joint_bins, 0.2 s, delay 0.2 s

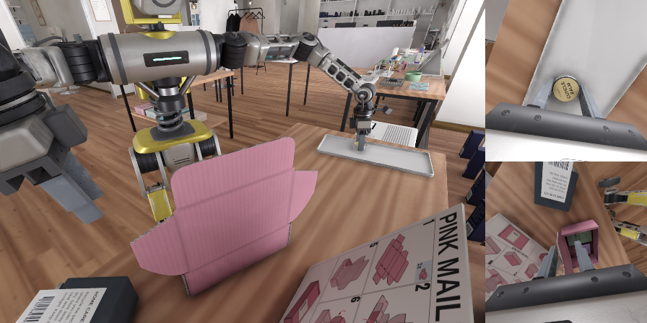R joints 91 42 -74 82 -81 99 -48, 505 -202 1046, -2 21 -98, -100 0 2, 33. L joints 63 93 -97 71 -80 51 -159, 291 665 802, 10 10 -99, 71 -71 0, 49. Torso joints 406. Base. Camera 787 -127 1231, -76 39 -52, 47 88 -3

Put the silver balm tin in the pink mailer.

128 128 128 128 128 128 128 77 142 132 125 161 110 138 149 111 128 128 128 128
